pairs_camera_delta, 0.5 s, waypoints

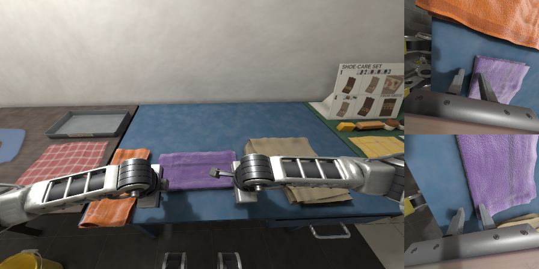R 116 188 475, -1 53 85, -4 -85 52, 33. L -144 197 466, -1 53 85, -4 -85 53, 33. Base. Head 0 45. Camera 1287, 0 -71 -71

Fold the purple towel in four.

R: position x=+0 y=-32 z=-36 rotation rx=-9.8 ry=+0.3 rz=-0.3 grip=+11 | L: position x=+1 y=-31 z=-36 rotation rx=-9.8 ry=+0.4 rz=-0.4 grip=+11 | head pan=+0.0 tilt=-0.1
